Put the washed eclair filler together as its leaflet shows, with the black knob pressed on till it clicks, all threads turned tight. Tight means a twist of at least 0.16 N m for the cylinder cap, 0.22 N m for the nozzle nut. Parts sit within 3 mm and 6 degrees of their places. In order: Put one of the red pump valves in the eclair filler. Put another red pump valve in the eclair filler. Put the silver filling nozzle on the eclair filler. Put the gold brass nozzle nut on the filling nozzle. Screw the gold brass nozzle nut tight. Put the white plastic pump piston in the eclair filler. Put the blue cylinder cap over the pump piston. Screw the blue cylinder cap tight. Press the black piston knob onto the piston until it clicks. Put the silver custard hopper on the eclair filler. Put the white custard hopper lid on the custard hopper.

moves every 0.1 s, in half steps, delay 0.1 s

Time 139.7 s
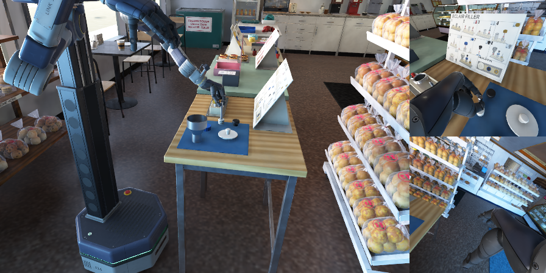C529 R467535430523596514595481474096t515488623i521606624m504606625r487607622l472604602e386554429 L522633575535583456422500437002t515467624i516444626m506456573r490460565l479461559e453576651

Lm500500497r500500497l501500497
L499490502502498501500m500500497r500500497
L499478502m500500497l500500498
L496460503500496500500t501493498m500500497r499500497l500500498
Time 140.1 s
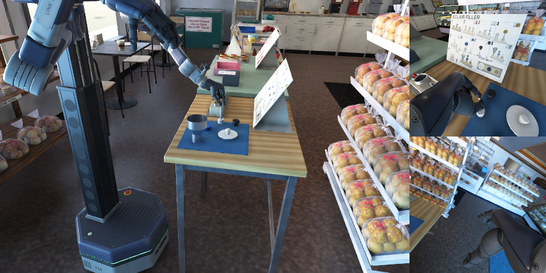C529 R467535430523596514595481474096t515488623i521606624m504606625r487607622l472604602e386555429 L522632575535584457423500437001t515466624i516444626m506456569r491460562l479461555e454576651

L497442505e511482505
L496424512500494500500m500500497l500499498e513474509
L497408519500492500500r500499498e511470513
L498404530500492500500e506464519
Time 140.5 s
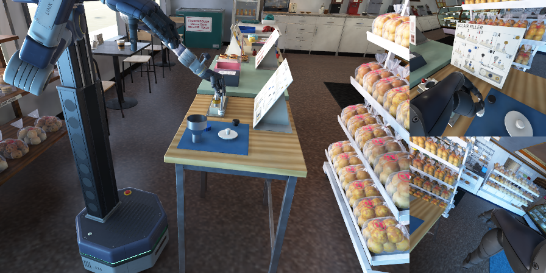C529 R467535430523596514595481474096t515488623i521606624m504606625r487607622l472604602e386554429 L522618577536584459425500434001t515467625i516444626m506456566r490460559l479460553e455572653

L498404544500492500500e498458526
L497412559501490498500t501492498m500499499r500498499l500499499e483458534
L495424571501490498500e466460541
L493440584500492500500e443464545
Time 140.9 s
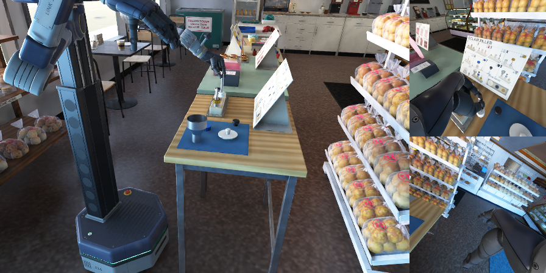C529 R467535430523596514595481474096t515488623i521606624m504606625r487607622l472604602e386554429 L522598587540584462430500429002t515467625i516444626m506456565r490459558l478459552e454564659

L494454594500492500500e427466546
L494474600500492500500e417470538
L493492605500490500500e409480532
L493510602498490499500e409490520
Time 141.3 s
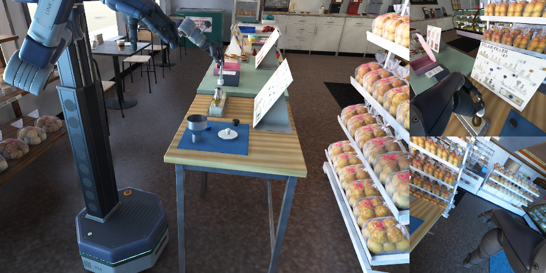C529 R467535431523596514595481474096t515488623i521606624m504606625r487607622l472604602e386554429 L521590608542584464435500424002t515466625i516444626m506455564r490458557l478459552e439556668

L494526594498492499500e418496512
L495538576500492500500e438506502
L495544554e457516496
L497540532500496500500e478514495
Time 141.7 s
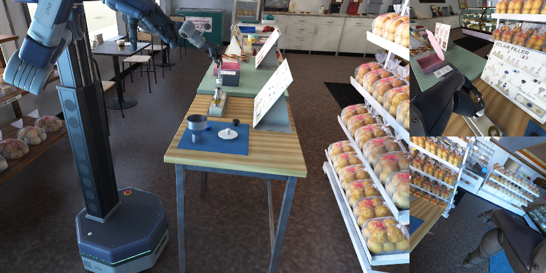C529 R467535431523596514595481474096t515488623i521606624m504606625r487607622l472604602e386554429 L520596627544583467440500420002t515466625i516444626m506455564r490458557l478459552e421555671

L497530514501496498500e494504499
L497516505
hold
L497500501
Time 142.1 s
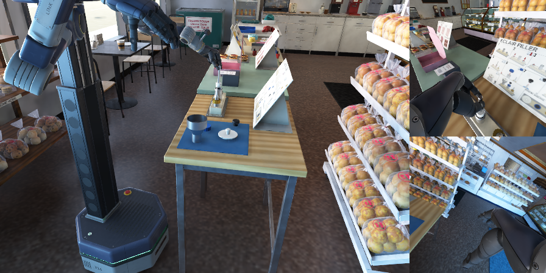C529 R467535431523596514595481474096t515488623i521606624m504606625r487607622l472604602e386554429 L520602630545583468441501419002t515466625i516444626m506455564r490458557l478459552e418557671

hold
hold
L500506500
L500518500
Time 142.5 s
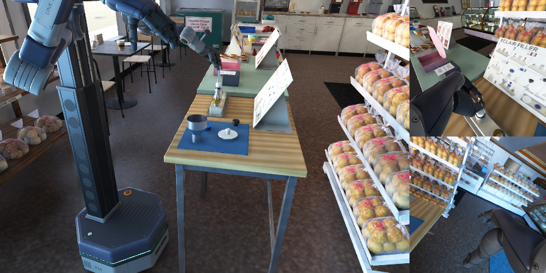C529 R467535431523596514595481474096t515488623i521606624m504606625r487607622l472604602e386554429 L520602630545583468441501419002t515466625i516444626m506455564r490458557l478459552e418557671

L500530500e503514495
L499538502e505512494
L498544499e503514495
L497548501e505518491
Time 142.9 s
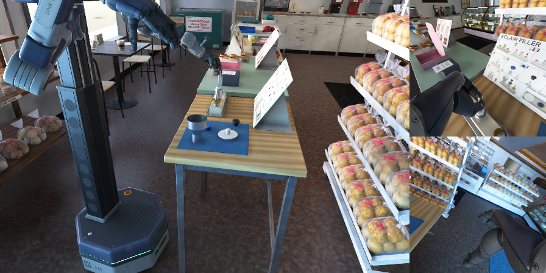C529 R467535431523596514595481474096t515488623i521606624m504606625r487607622l472604602e386554429 L521610630545583468441501419002t515466625i516444626m506455564r490458557l478459552e418560670

L497546501e504516493
L497542501e509508496
L497532501e512500499
L497524501e513494502
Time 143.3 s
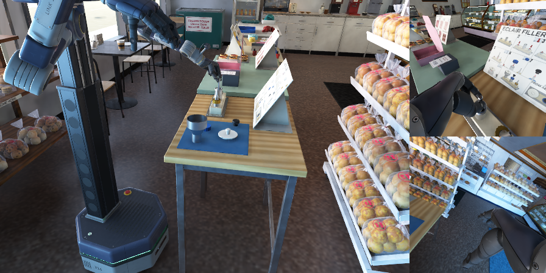C529 R467535431523596514595481474096t515488623i521606624m504606625r487607622l472604602e386554429 L521620629545583468441501419002t515466625i516444626m506455564r490458557l478459552e418563669

L497514501
hold
hold
hold
Lt501493498i501507497e508494502
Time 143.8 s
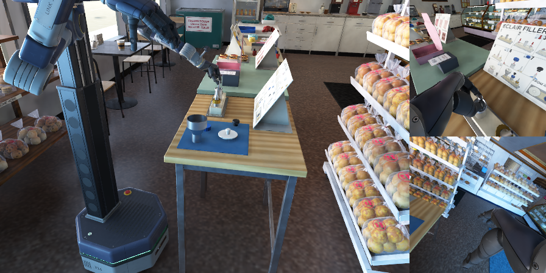C529 R467535431523596514595481474096t515488623i521606624m504606625r487607622l472604602e386554429 L521622629545583468441501419002t515466625i516444626m506455564r490458557l478459552e420562669

Lt501497499i501503499
Lt500501500i500499500e512484506
Lt500502500i500498500
Lt500503500i500497500e512488504
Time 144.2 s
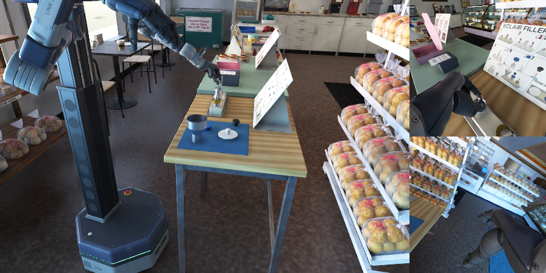C529 R467535430523596514595481474096t515488623i521606624m504606625r487607622l472604602e386555429 L521622630545583468441501419003t516467624i516443626m506455564r490458557l478459552e421560670

L499496502t500504500i499496500
L499480502t500508500i499490500m500501503r500500502l500501502e516470508
L497462501t500504500m500501505e523448512
L498454499i500494500m500500504r500502506l501501505e516448513
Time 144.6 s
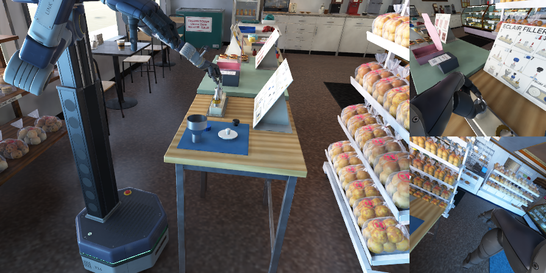C529 R467535431523596514595481474096t515488623i521606624m504606625r487607622l472604602e386555428 L521621630545583468441501419010t515472625i516438626m506455565r490458558l478459552e423556671

L498458499m500499504l500500504e510462507
L497474501m500499503r500500504l500500503e505480503
Lm500500502r500500502l500500502e502494501
Li500501499m500500502r500500502
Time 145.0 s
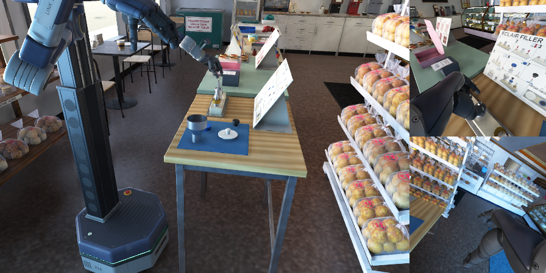C529 R467535430523596514595481474096t515488623i521606624m504606625r487607622l472604602e386555429 L521613629545583468441501419015t515474625i516432626m506455570r490460563l478460557e425548673

hold
Lm500500502r500500502l500500501
Li499500500
Lt500501500i499498501m500500502
Lt499509501i500489502m499500511
Lt499522502i502479502m498487535
